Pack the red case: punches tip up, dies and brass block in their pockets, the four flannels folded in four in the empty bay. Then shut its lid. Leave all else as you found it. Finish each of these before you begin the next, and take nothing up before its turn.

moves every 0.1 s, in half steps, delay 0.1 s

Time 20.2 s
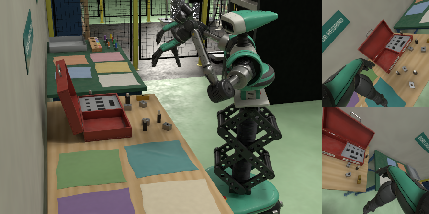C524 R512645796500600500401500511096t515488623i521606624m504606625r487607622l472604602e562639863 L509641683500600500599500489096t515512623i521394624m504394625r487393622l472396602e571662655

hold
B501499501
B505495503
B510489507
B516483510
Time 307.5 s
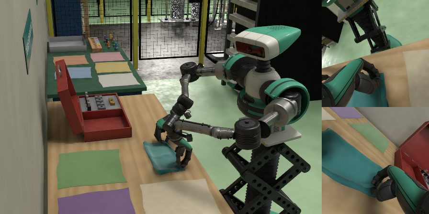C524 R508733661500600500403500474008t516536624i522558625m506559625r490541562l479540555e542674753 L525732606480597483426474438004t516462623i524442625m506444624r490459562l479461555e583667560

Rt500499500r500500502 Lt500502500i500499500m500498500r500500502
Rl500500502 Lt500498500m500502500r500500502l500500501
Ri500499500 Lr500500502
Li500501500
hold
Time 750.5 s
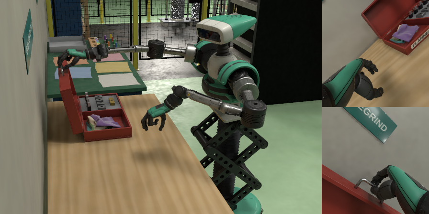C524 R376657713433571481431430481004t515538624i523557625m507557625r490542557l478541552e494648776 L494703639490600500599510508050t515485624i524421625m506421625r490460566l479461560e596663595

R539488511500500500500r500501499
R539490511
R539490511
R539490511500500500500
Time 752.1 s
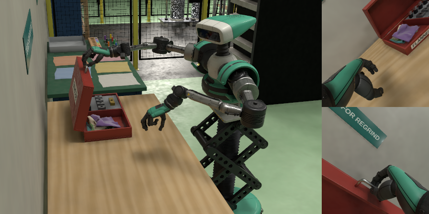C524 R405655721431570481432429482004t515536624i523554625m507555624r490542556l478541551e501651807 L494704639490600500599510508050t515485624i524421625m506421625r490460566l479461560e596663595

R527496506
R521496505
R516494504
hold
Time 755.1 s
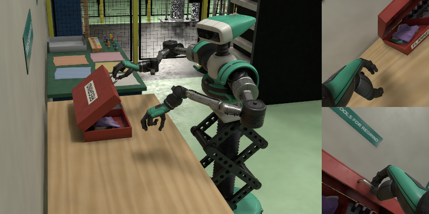C524 R442677732427565480437424483004t515535625i522553624m507554623r490542556l478541551e517662829 L494704639491600500599509508050t515485624i524421625m506421625r490460566l479461560e596663595

R512494501
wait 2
R514498501500498500500
R524508503500498502500
R530518505
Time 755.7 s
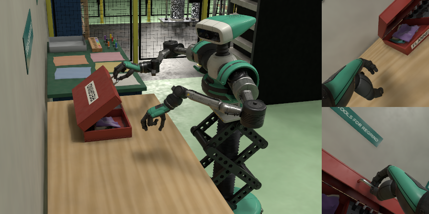C524 R443677732427565480437424483004t515535625i522553624m507554623r490542556l478541551e518662829 L494704639491600500599509508050t515485624i524421625m506421625r490460566l479461560e596663595

R532522505
R532522505500500502500
R532524505
R530524505500500502500
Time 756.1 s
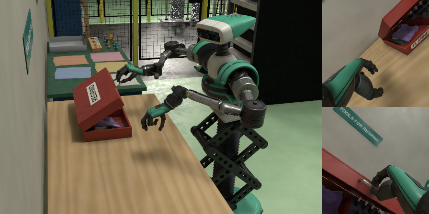C524 R447682733426564479439423483004t515535625i522554625m507554624r490542556l478541551e520664831 L494704639491600500599509508050t515485624i524421625m506421625r490460566l479461560e596663595

R528526504
R528526504500498502500
R528528504
R526530504500500502500
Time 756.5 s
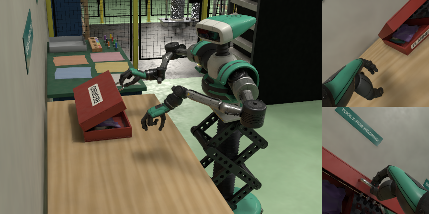C524 R450687734425562479440422483004t515535625i522554625m507554624r490542556l478541551e522666832 L494704639491600500599509508050t515485624i524421625m506421625r490460566l479461560e596663595

R524530503
R524532503500500502500
R522532503
R522532503
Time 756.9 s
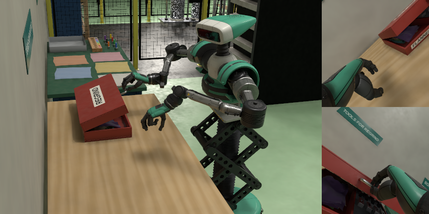C524 R454694735423561479442420484004t515535625i523554625m507554624r490542556l478541551e523668833 L494704639490600500599510508050t515485624i524421625m506421625r490460566l479461560e596663595

R520532502
R518532502
R516528502500498500500
R514522501
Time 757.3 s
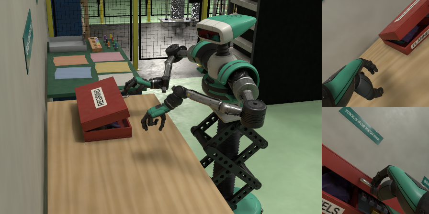C524 R457700736423560479442420484004t515535625i523554625m507554624r490542556l478541551e524670833 L494704639490600500599510508050t515485624i524421625m506421625r490460566l479461560e596663595

R510518500
R509512498
hold
hold
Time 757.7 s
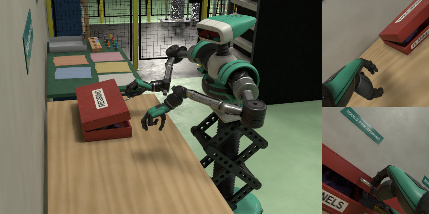C524 R458704736423559478443420484004t515535625i523554625m507554624r490542556l478541551e524672832 L494703639490600500599510508050t515485624i524421625m506421625r490460566l479461560e596663595

hold
R506502499
R506506499
R508510500502500498500
R508512500
R508512500500502498500
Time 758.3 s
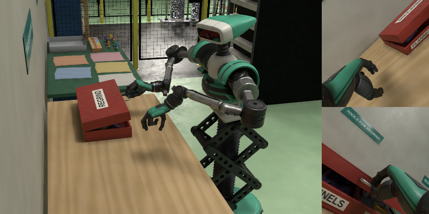C524 R458705736423560478443420484004t515535625i523554625m507554624r490542556l478541551e524672832 L494703639490600500599510508050t515485624i524421625m506421625r490460566l479461560e596663595

R508512500
R506512499
R506512499
R506514499
